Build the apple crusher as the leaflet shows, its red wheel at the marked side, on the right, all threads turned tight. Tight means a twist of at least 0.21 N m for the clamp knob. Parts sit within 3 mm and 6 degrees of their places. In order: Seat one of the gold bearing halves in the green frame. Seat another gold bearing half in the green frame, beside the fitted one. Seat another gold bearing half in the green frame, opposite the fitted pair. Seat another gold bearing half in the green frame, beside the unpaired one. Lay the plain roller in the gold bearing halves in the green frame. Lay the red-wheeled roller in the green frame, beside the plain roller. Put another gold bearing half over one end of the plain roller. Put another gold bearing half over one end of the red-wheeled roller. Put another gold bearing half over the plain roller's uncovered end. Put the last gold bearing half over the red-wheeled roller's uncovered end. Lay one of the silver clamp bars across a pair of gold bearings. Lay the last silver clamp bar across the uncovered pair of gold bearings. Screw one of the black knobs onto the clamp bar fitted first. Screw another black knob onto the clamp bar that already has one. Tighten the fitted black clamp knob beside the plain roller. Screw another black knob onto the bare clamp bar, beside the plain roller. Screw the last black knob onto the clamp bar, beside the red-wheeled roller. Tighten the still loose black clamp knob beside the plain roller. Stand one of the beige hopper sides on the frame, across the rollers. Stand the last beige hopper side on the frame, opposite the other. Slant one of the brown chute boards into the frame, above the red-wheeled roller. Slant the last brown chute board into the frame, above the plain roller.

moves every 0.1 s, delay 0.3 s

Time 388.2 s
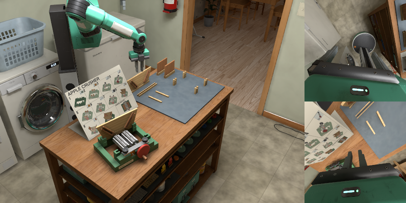C536 R482719630500600500593500537020e409619592 L443683824500600500521500402110e394655899

Re495533486
Re496531488
Re498530490
Re498529491
Re499529492
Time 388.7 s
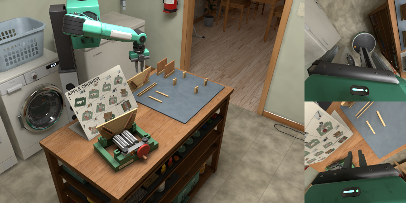C536 R482719630500600500593500537020e405636585 L443683824500600500521500402110e394655899

Re500525494
Re500523495
Re501523496
Re500521496
Re501520497
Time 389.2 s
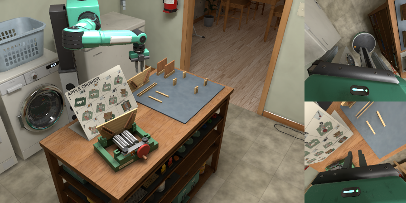C536 R482719630500600500593500537020e404649581 L443683824500600500521500402110e394655899

Re501521497
Re502519498
Re503517499
Re502515499
Re502515499
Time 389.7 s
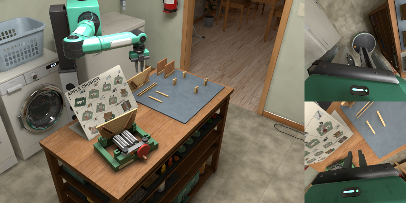C536 R482719630500600500593500537020e403659580 L443683824500600500521500402110e394654899

R499499500e503517499
Re503516499
R499499500e502515500 Le501501500
Re503515501
Re503515501
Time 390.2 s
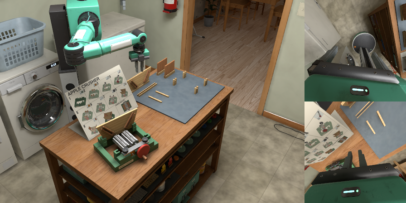C536 R482719630500600500593500537020e404668579 L443683824500600500521500402110e394655899

hold
R499499501500500499500
Re500504500
hold
hold
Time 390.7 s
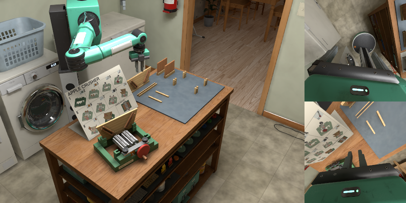C536 R482719630500600500593500537020e404673579 L443683824500600500521500402110e394655899

R499499500
R499495501
R500488503500501500500
R503488508500504500500
R508495516500508500500
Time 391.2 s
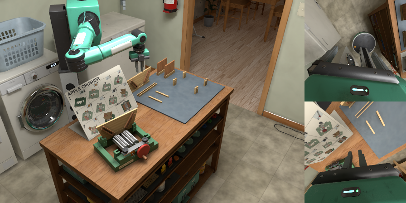C536 R482718630500600500593500537020e404674579 L443683824500600500521500402110e394655899

R513507525500512500500
R518518534500517500500
R523525542500521500511
R526529548500523500500
R524531550500524499500
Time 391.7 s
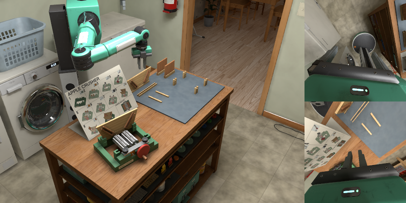C536 R487719640500600500598500520020e417671580 L443683824500600500521500402110e394655899

R520533553500525499500
R511533553501526499500
R499532553501526499500e552501526
R484530551500524499500e545503526
R468527547500522499500e537506525
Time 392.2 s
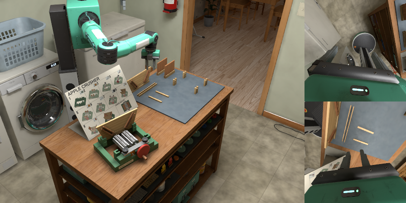C536 R499736666500600499597500476031e448668590 L443683824500600500521500402110e394655899

R459524539501519499500e527510520
R458521530501514500500
R465522520501510500500
R477528512501506500500
R488529505500503500500
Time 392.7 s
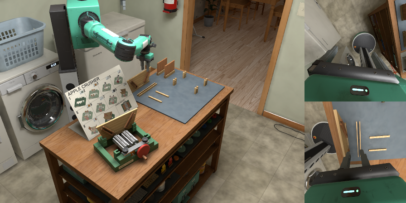C536 R485750689501600499582499443031e466672601 L443684824500600500521500402110e394655899

R495526502
R498517500
R499507500
hold
R499499500
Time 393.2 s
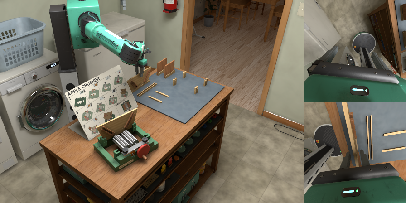C536 R479764692501600499579499439031e470678605 L443683824500600500521500402110e394655899

hold
R499502499
R499507498501500499500
R499513498501501499500
R499517499e503506504
R498519500e505506505
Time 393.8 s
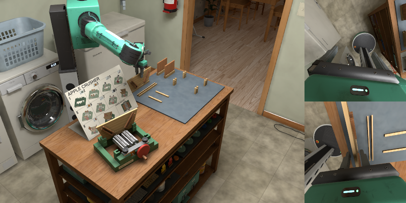C536 R479765692501600499579499439031e470679605 L443683824500600500521500402110e394655899

R499520500e505507506
R499520500
R499518499
R499513499
R499506500
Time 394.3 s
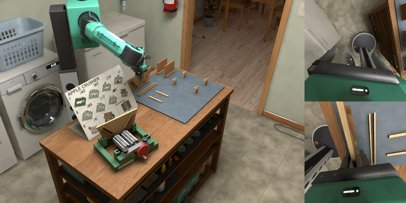C536 R479775692502600500578499438031e471683607 L443683824500600500521500402110e394655899

hold
R499500500500500500469
hold
hold
hold
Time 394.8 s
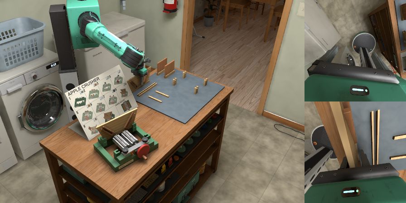C536 R479779692502600500579499438029e472685608 L443683824500600500521500402110e394655899

hold
hold
R500490499
R501480499
R505474495500503500500
R511475489500508499500
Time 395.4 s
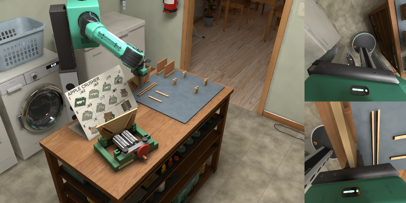C536 R479778692502600500579499438009e471684608 L443684824500600500521500402110e394655899

R520481481500514500500
R529489473500520500500e484487485
R539493465500526500500
R544493460500530500500
R543492455500532500500
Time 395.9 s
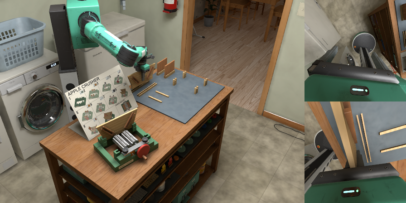C536 R487768684502600500565499424009e465678601 L443683824500600500521500402110e394655899

R539492451500534500500
R533491448500535499500
R527491444500536499500
R518491441500537500500
R511491439500537500500
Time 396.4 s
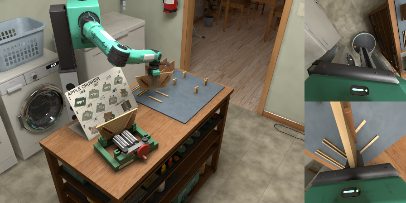C536 R508764660501600500512500401009e453674593 L443683824500600500521500402110e394655899

R503491438499537500500
R496492438499536500500
R489492439500534500500
R483491440500532500500
R479492441500531500500
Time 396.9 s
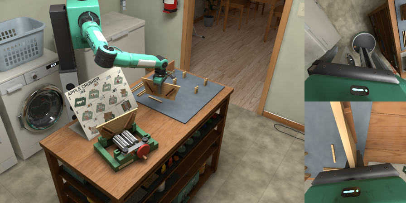C536 R513760628501600500448500415009e436672585 L443683824500600500521500402110e394655899

R478492441500531500500e463497492 Le501500500
R478492442500531500500e465499494
R478492443500531500500e469499496
R477492441500531501500e472498497
R477492442500531500500e476499498
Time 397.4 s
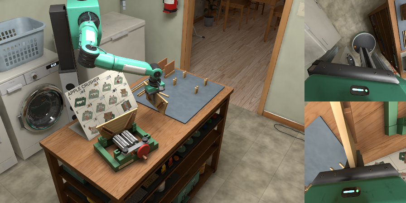C536 R503757597502600500409502458009e416669580 L443683824500600500522500402110e394655899

R477492441499531500500e479499499
R477492441499531500500e483499499
R477492442500531500500e488499500
R477492441500531500500e491500500
R478491442499530500500e496501500
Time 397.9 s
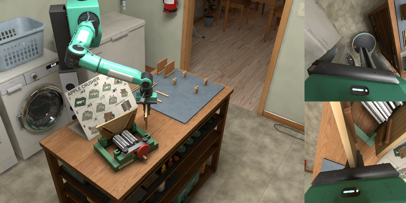C536 R491754566501600500401501513009e403668579 L443683824500600500521500402110e394655899

R478491443499530500500e501501499
R479492447500528500500e505501499
R482495455500524500500e508501500
R486502467499518500500e510501499
R490510478499512500500e512502499
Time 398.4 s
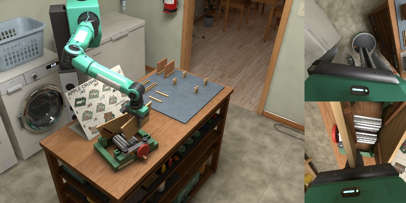C536 R479750535501600501423500564009e401668579 L443683824500600500521500402110e394655899

R495514489499506500500e512502499
R498515496e510503500
R499509500e506502500 Le502500500
Re502502500
R498497501500500500500
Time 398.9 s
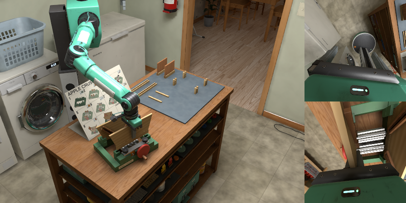C536 R475756524501600500437501578009e406669579 L443683824500600500521500402110e394655899

hold
hold
hold
hold
R499498502
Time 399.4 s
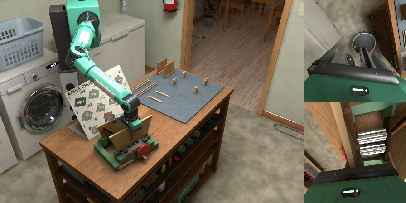C536 R475757524500600500437501578009e406670579 L443683824500600500521500402110e394655899

hold
R499498502
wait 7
R498498502499500501500
R497500502
R497502502
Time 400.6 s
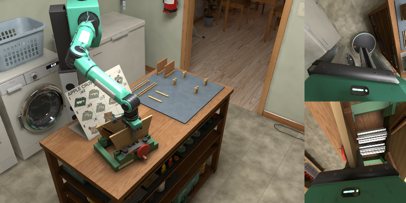C536 R475757525501600500437501577009e406669579 L443683824500600500521500402110e394655899

R498503501
R499503501
R499503500
R499498501
hold
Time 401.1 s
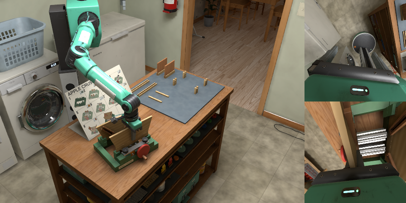C536 R475758525500600499437501577009e406669579 L443683824500600500521500402110e394655899

hold
hold
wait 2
R498498500
R499498500
R500499500
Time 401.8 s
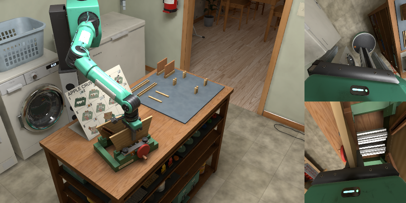C536 R475758525500600499437501577009e406669579 L443683824500600500521500402110e394655899

R501500501
R501500500
hold
R500500500
R500500501
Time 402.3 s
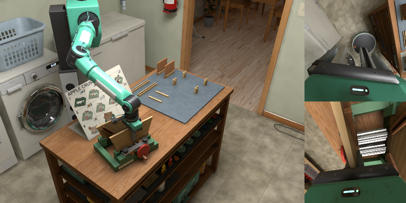C536 R475759525499600499437500578009e407669579 L443683824500600500521500402110e394655899

R499499502
R498498503
R498499503
R498499503500500500500
hold
